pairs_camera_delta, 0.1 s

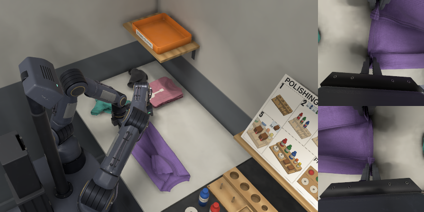R -75 86 1853, 5 77 64, -55 -52 66, 7. L -189 137 1800, 4 77 64, 55 52 -66, 9. Base. Camera 1404, 3 -70 -72

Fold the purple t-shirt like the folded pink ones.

R: position x=+1 y=+0 z=-1 rotation rx=-0.1 ry=+0.0 rz=+0.0 grip=-1 | L: position x=+0 y=-1 z=-2 rotation rx=+0.0 ry=-0.2 rz=+0.1 grip=+1 | base forward=+0 left=+0 turn_left=+0.0
